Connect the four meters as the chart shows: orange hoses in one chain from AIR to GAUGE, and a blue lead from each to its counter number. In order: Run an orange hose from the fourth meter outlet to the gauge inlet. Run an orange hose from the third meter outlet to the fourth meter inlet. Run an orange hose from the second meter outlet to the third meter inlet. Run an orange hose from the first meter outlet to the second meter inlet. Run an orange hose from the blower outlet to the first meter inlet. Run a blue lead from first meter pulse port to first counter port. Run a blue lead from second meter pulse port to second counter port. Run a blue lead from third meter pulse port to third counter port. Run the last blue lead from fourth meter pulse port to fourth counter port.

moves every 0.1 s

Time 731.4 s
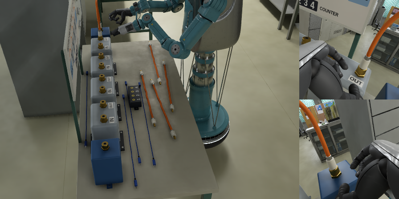C539 R436747752444552435421491561022t517522606i517573607m506544574e537743812 L441742710430551551561504579022t517479606i517427608m506456574e534739653

B498504500
B493513500
B486526500
B480538501
B476547501
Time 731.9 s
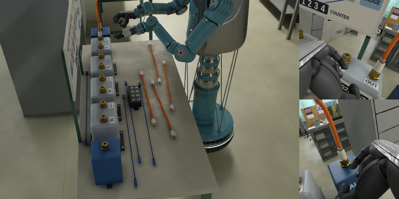C539 R444748740445552435421492561022t517522606i517573607m506544574e544743803 L449742699430551550560504580022t517479606i517427608m506456574e541739643

B474551501
B474551501
B476546501
B481538500
B487526500
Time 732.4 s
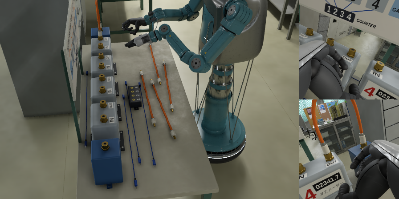C539 R460747716445552435421491561022t517522606i517573607m506544574e560743779 L466742675430551550560504580022t517479606i517427608m506456574e558739619

B494512500
hold
hold
hold
hold
